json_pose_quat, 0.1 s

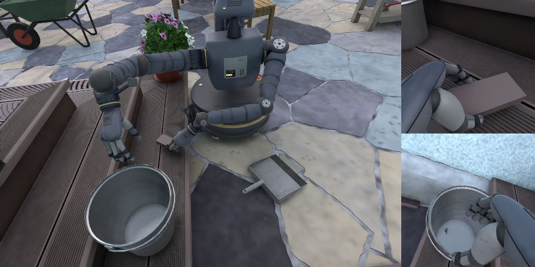R 693 -426 555, 6 30 -95, 99 -17 0, 68, tips 15 5 125, 21 88 126, 4 88 125, -12 88 121, -27 90 109. L 396 -372 222, -31 -51 -80, -79 60 -7, 54, tips 15 -12 124, 23 -81 125, 6 -80 125, -10 -43 56, -22 -41 51. Camera 1134 -191 1044, -69 -3 -72, 5 99 -9
{"right": {"position": [0.693, -0.426, 0.555], "rotation": [0.100, -0.756, -0.636, -0.121], "gripper": 0.068, "thumb": [0.015, 0.005, 0.125], "index": [0.021, 0.088, 0.126], "middle": [0.004, 0.088, 0.125], "ring": [-0.012, 0.088, 0.121], "little": [-0.027, 0.090, 0.109]}, "left": {"position": [0.396, -0.372, 0.222], "rotation": [0.265, 0.412, -0.856, 0.168], "gripper": 0.054, "thumb": [0.015, -0.012, 0.124], "index": [0.023, -0.081, 0.125], "middle": [0.006, -0.080, 0.125], "ring": [-0.010, -0.043, 0.056], "little": [-0.022, -0.041, 0.051]}}

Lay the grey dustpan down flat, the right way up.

{"right": {"thumb": [0.015, 0.005, 0.124]}, "left": {"position": [0.396, -0.372, 0.207], "rotation": [0.263, 0.409, -0.858, 0.164], "gripper": 0.039, "thumb": [0.019, -0.048, 0.115], "index": [0.023, -0.062, 0.122], "middle": [0.006, -0.062, 0.119], "little": [-0.021, -0.041, 0.051]}}
